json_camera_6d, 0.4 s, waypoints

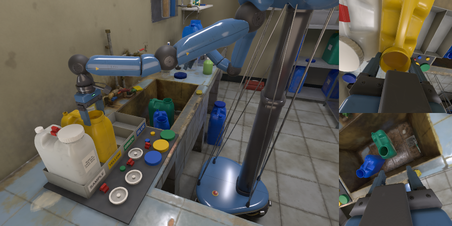R 142 -356 1469, -32 73 60, 60 -33 72, 60. L -315 17 791, 3 85 53, 36 -50 79, 76. Base. Camera 1039, -1 -85 -53
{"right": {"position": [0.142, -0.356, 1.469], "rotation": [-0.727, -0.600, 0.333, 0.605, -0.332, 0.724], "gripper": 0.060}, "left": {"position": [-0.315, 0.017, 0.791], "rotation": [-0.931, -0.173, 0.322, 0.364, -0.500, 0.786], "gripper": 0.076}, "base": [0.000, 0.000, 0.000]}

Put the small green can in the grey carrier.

{"right": {"position": [0.142, -0.356, 1.469], "rotation": [-0.727, -0.600, 0.333, 0.605, -0.332, 0.724], "gripper": 0.060}, "left": {"position": [-0.315, 0.018, 0.791], "rotation": [-0.931, -0.167, 0.324, 0.363, -0.496, 0.789], "gripper": 0.094}, "base": [0.000, 0.000, 0.000]}
